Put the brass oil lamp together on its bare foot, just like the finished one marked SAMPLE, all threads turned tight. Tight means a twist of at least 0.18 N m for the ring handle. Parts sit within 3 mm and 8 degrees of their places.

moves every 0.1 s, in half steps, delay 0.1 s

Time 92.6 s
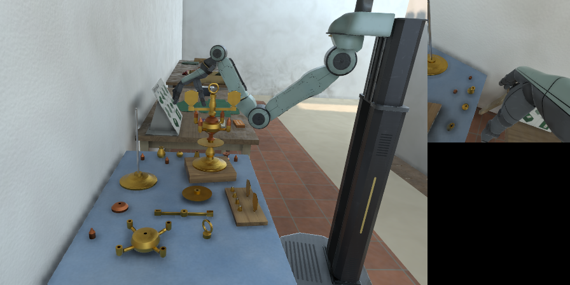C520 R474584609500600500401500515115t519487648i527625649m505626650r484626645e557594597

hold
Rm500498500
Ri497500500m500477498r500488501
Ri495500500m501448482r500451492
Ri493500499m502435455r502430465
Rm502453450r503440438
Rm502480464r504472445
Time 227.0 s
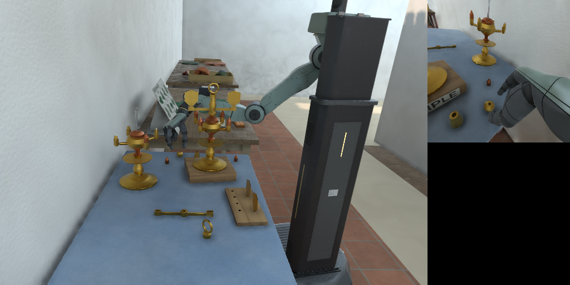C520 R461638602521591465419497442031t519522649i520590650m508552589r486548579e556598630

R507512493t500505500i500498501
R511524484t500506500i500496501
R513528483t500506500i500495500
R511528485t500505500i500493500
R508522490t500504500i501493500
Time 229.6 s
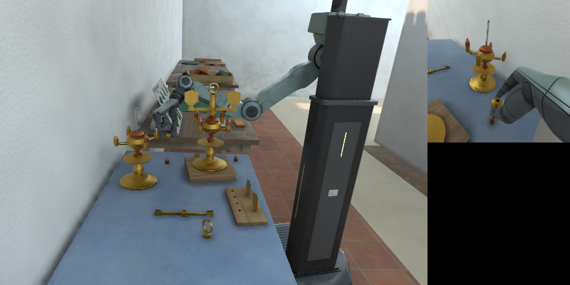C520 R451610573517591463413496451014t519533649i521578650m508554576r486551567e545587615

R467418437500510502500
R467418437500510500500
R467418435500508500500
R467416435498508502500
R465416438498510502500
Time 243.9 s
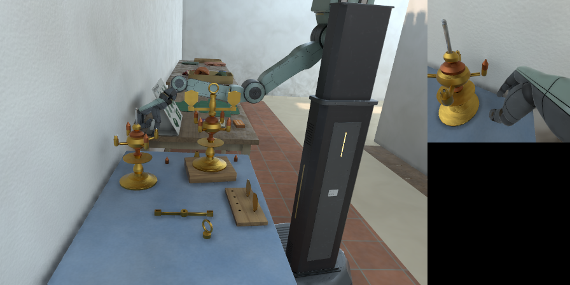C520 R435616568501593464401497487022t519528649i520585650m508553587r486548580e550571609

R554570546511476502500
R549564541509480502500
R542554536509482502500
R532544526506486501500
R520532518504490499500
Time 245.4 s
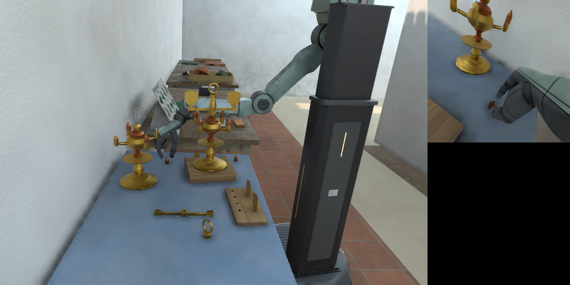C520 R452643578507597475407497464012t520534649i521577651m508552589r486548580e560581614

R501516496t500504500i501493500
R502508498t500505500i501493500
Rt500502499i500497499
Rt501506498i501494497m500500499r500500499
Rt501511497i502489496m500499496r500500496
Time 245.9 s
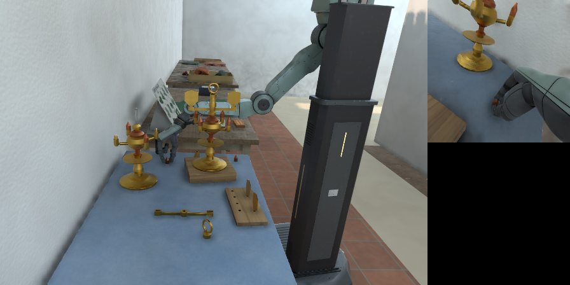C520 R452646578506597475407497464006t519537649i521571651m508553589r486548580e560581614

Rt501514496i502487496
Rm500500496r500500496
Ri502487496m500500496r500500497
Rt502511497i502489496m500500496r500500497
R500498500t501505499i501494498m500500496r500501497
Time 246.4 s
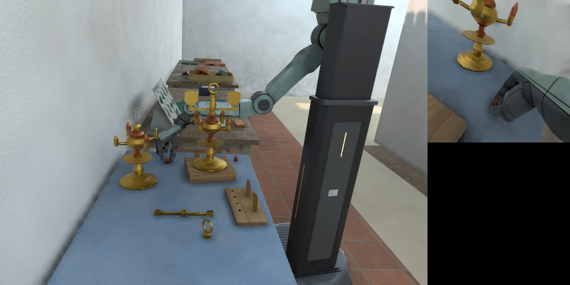C520 R452646578506597475407497464004t519539648i521570650m508552583r486548574e560581614

R500486500m500500496r500501497
R498470498m500501497r500501497
R490448492495496495500r500501498
R482428481492492491500
R480416469492492491500t501507498r500501500
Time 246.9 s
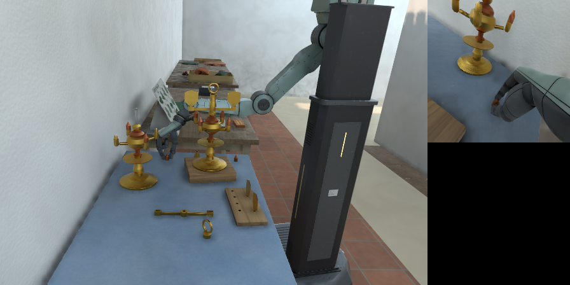C520 R451637576509596472407498462005t519538649i521571650m508553579r486550570e556578614

R483414458494494493500r500501500
R488412451
R492412451t501507498i501493498m500500499r500500499
R492414451t501508498i501492498r500500499
R490414449500502500500t501509498i501491498m500501498r500501498
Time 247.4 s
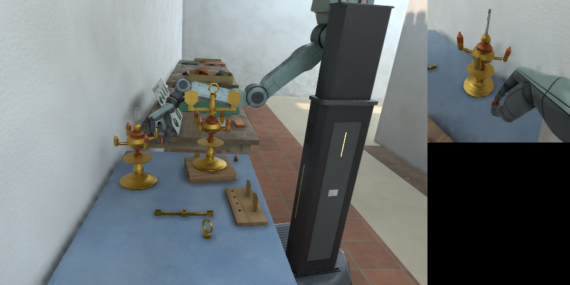C520 R447613564513594470409500459005t519538648i521571650m508553578r486551569e549570608

R490416449502504502500t502511498i502489497
R493418446505504505500t502512497i502488496
R499434445506504507500t502513496i502487495m500500499
R505452444506504507500
R508474449505504503500t502511497i502489497
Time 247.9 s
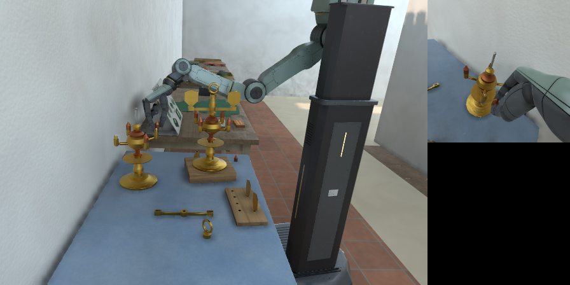C520 R445593549508596473407498463005t520538649i521570650m508554576r486552568e547565599

R509490462502502502500t502512497i502488497
R506498480t502513496i502488496
R501500496500500502500t501509498i501491497
Rt501505499i501494498
Rm500500501r500499501
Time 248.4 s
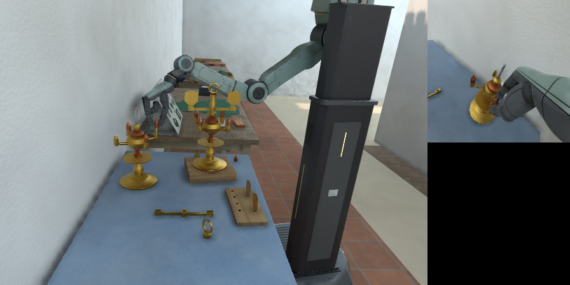C520 R447591543506597475407497464005t520538649i521570650m509554576r486552568e548565596

Rm500500502
R500510500500500498500t501507498r500499502
R498518502502500498500
R498522502
R500522502
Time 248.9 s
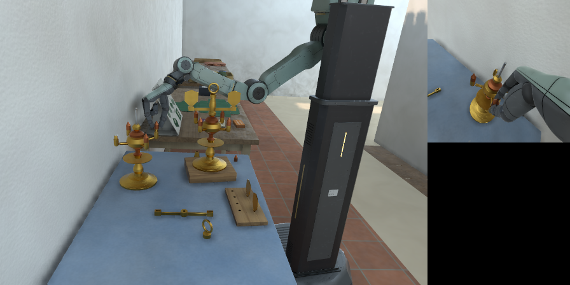C520 R446593543507597475407498464005t520538649i522571651m509554578r486551570e548565596

R502514500
R500504500
hold
hold
R500500500t500504499i500495499m500500501
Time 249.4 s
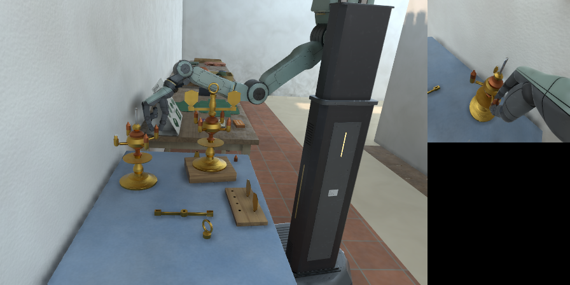C520 R446596543507597475407498464005t520538649i522571651m509554578r486551570e548566596

R500502500t500502500i500498500
Rt500499500i500501500m500500499
Rm500500499
Rt500499500
Rt500499500i500501500
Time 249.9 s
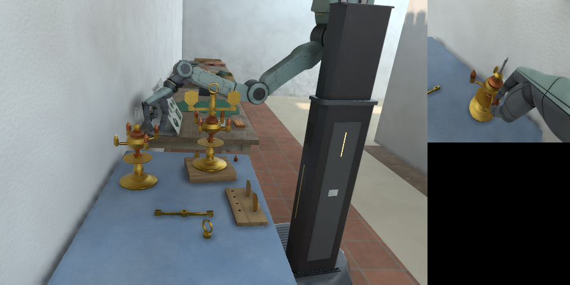C520 R446596543507597475407498464008t520536649i522572651m509554577r486551570e548566596

Rt501497500i500503500
R502498500t500493500i499509500m500500502r500499503
R500486500t500491500i498511499m499501505r500499506
R501474506i498509499m499499508r500499506
R504480532m500500505r500499506
R512496561t499500500
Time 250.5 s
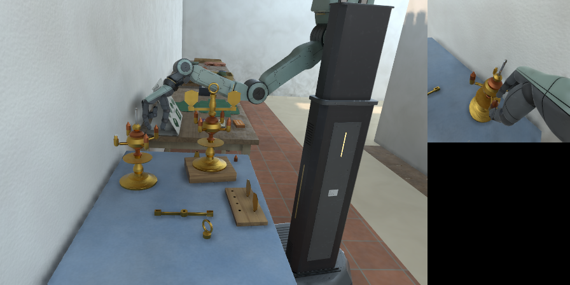C520 R446593544507597475407498464022t520527649i520583650m508553584r486549576e548566597

R530514578498500498500t500501500m500500503r500499503
R547528582498498498500
R562540577500496498500
R571542567502494498500m500500502
R575544560m500500502
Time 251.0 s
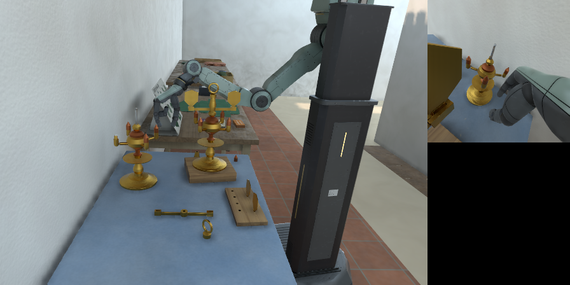C520 R458599565507597475407497463022t520528649i520585650m508553587r486548579e560581609

R579544556504496497500
R584546550506498499500m500500501
R587544546506498501500
R589542539509500502500
R593542534509502502500
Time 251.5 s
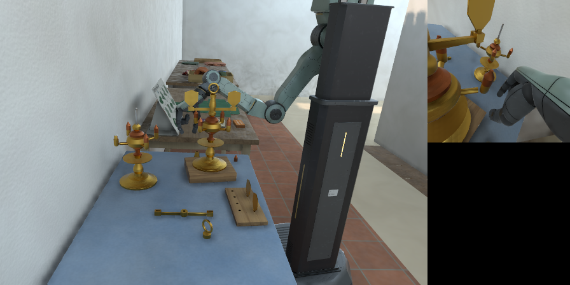C520 R480611579506598479408497461022t520528649i520585650m508553589r486548579e582596615

R594544530509502502500m500500501
R593544528511500502500
R595544528511500502500
R595544526511500502500
R595544524513500504500
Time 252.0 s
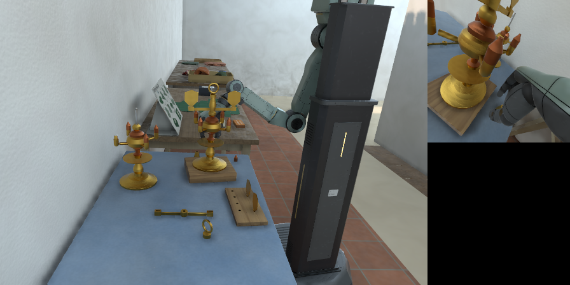C520 R506623588502599488407497463022t520528649i520585650m508553590r486548579e612605618

R595544524513500504500
R588542521511500504500
R577540519509502502500
R558534513507502503500
R538524507
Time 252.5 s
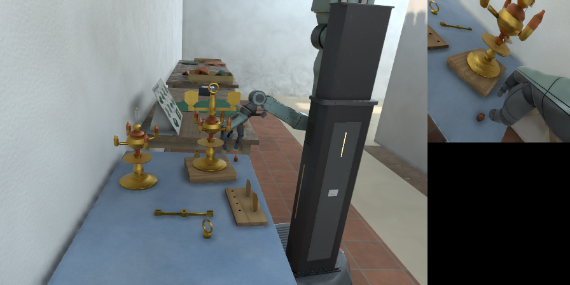C520 R529634595498600497407497464022t520528649i520585650m508553590r486548579e640605621

R519514502
hold
hold
R500500500
R500502500t500502500i500499500
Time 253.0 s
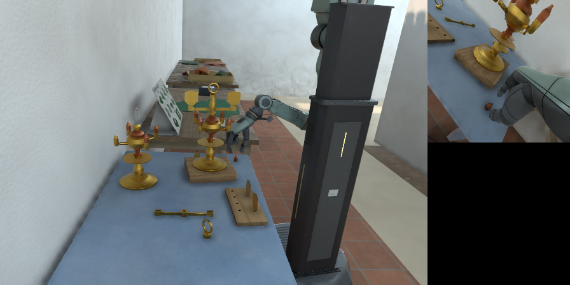C520 R533636595497600498407497464022t520528649i520585650m508553590r486548579e643604621

R502514500t500505500i501496500
R502528498502500500500t500505500
R502534498t500505500i501496500
R502532498t500504500i500496500
R502526498t500504500i500496500
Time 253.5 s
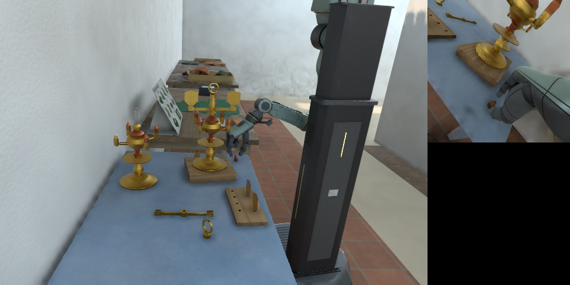C520 R533642595497600499407497464014t520533649i521581650m508553590r486548579e645604622

R500518498t500504500i500496500
Rt499504500i500496500
R500502500t499504500i500496500
Rt499504500i500496500
Rt500505500i500496500
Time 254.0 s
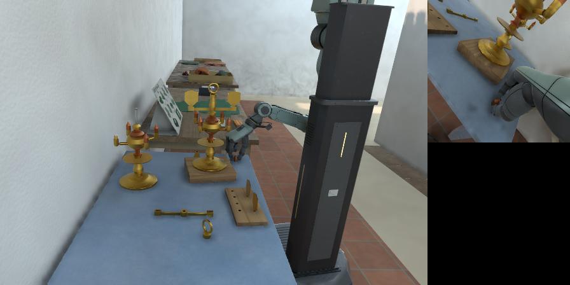C520 R533646595497600499407497464006t519539649i521575650m508553590r486548579e645604622

Rt501503499i501498499
Rt501507498i501493498m500500497r500501498
Rt502511496i502489496m500499496r500500496
Rt501512496i501488496
R500496500t501512496i502488496m500500496r500500497
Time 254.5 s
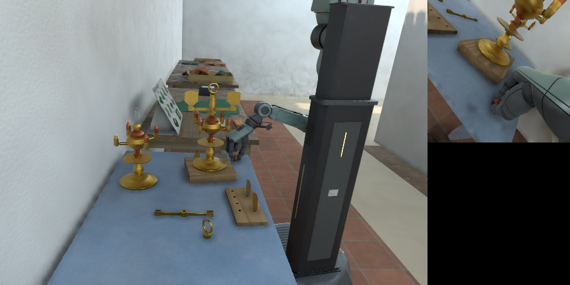C520 R533646595497600499407497464003t520541648i521573650m508552587r486549577e645604622

R500484500m500500496r500500497
R494470501m500500496r500500497
R474450503500502500500m500500496r500501497
R452430506500506500500m500500496r500501497
R438422508500508500500
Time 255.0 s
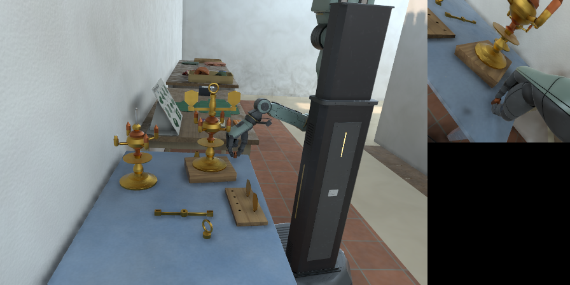C520 R529637595497600499406497465003t519541648i521573650m508553581r486549572e637605621

R432420508500508500500m500500497r500501497
R432420508500508500500
R432418508500510500500m500501498r500501498
R432418508500510500500
R433418510500508500500m500501498r500501499
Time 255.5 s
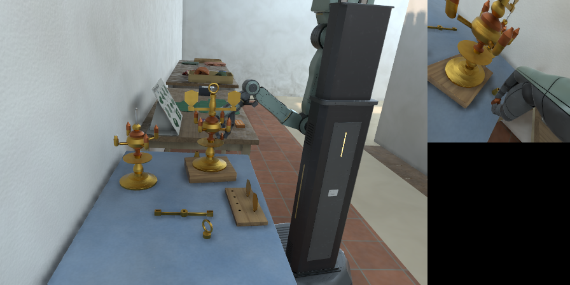C520 R511615597496600499404496473003t519541648i521573650m508553577r486551568e610604618

R435418509502510500500
R434418507502510500500
R434418505500508500500
R432420508500508502500
R433418510500510502500
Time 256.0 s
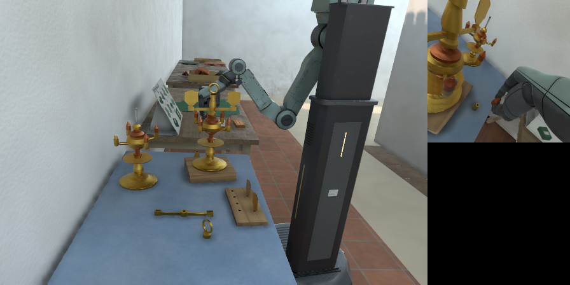C520 R492592599497600500402497481003t519541648i521573650m508554575r486551568e581595615

R435418509500510502500
R434418507500510502500
R434420505500508502500
R434418507500508502500
R433418510500510502500
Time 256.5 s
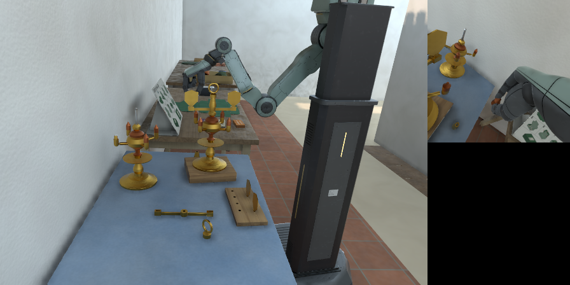C520 R474570601496600500401496490003t519541648i521573650m508554575r486551568e557579614

R434418507500510502500
R434420507500508502500
R434418507500508502500
R434418507500508502500
R434420507500508502500
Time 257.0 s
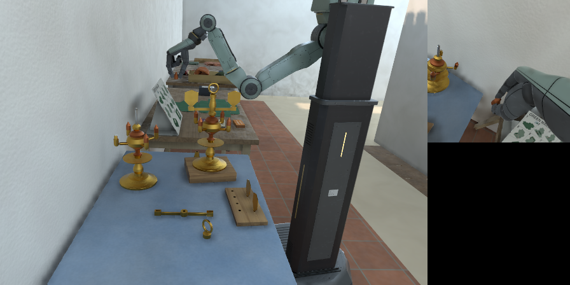C520 R455547604496600500400496498003t519541648i521573650m508554575r486551568e539556613

R438424506500508500500t502512497
R452440506500508500500
R466458505
R484480501
R496494501
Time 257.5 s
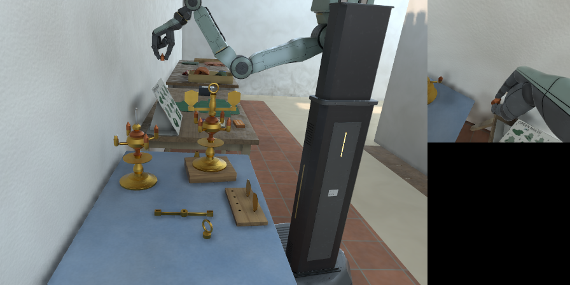C520 R442531605498600501400498504003t519541649i521573650m508554575r486551568e530539612

hold
hold
B498500498
B492500494
B483500489
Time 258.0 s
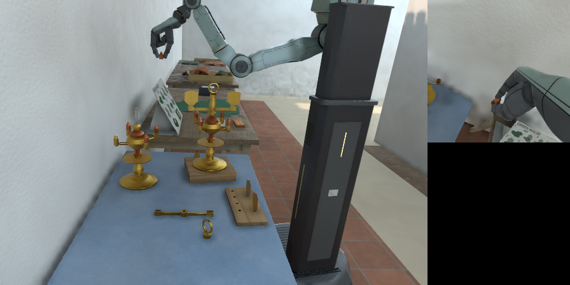C520 R442531605497600501400497505003t519541649i521573650m508554575r486551568e531539612

B474500483
B465501477
R502498498 B458501471
B452501468
B447502465
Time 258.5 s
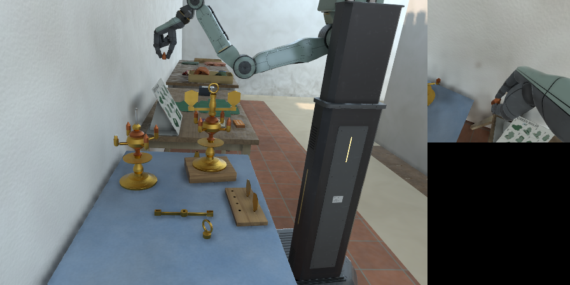C520 R447531603497600501401497513003t519541649i521573650m508554575r486551568e536539601

R502500498500502500500 B443502462
B441502462
B440502461
B440502461
B441502462
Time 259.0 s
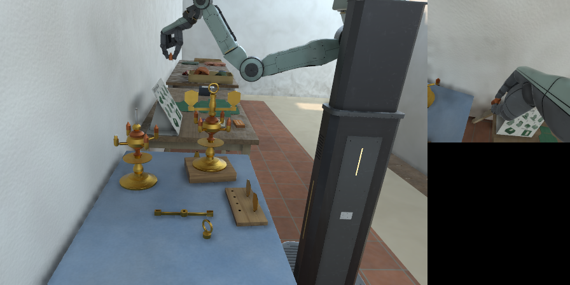C520 R455531599497600501404497528003t519541649i521573650m508554575r486551568e543540583

Rt503512496i501489497 B445502464
B450502468
B456501472
B463501477
B471501481
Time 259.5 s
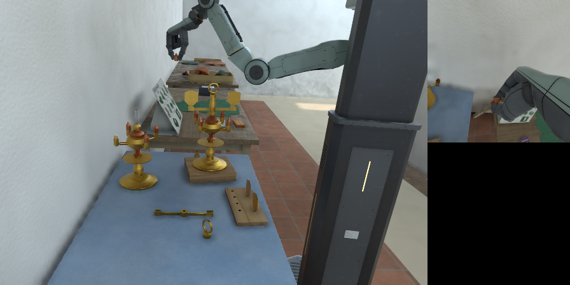C520 R461531593497600502408497540003t521542648i521574650m508554575r486551568e547540568

B479501486
R500500502 B488501493
B494500500
B492500507
Rt500511497i502487496 B483500515
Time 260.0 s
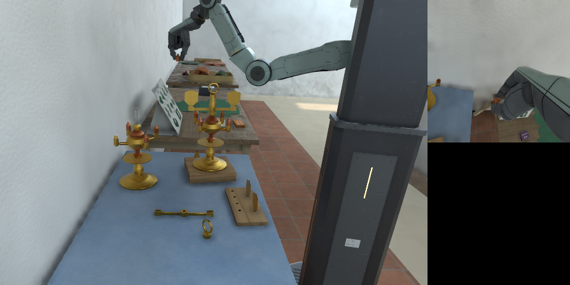C520 R462531590497600502410497543003t521542648i521574650m508554575r486551568e547540562

R499498494 B472500525
R497496486 B462499534
R497496486502498500500 B454499541
B448498545
B445498548
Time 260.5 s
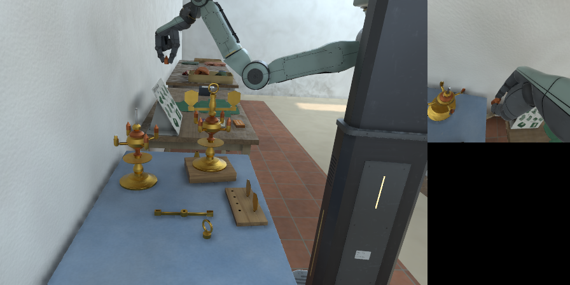C520 R452531550497600501405497531003t520541648i521573650m508554575r486551568e539539528

B443498549
B443497550
B444497549
B449498543
B455498537
